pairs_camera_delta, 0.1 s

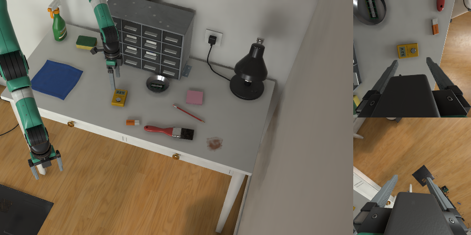R -478 204 1650, -7 60 80, -90 31 -31, 80. L -272 -163 1968, 0 72 69, -13 69 -72, 80. Base. Camera 1619, 7 -60 -80

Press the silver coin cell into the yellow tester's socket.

R: position x=+0 y=+0 z=+0 rotation rx=-0.1 ry=+0.0 rz=+0.0 | L: position x=-1 y=-9 z=-2 rotation rx=-0.4 ry=+0.2 rz=-0.3 | base forward=+0 left=+0 turn_left=+0.0
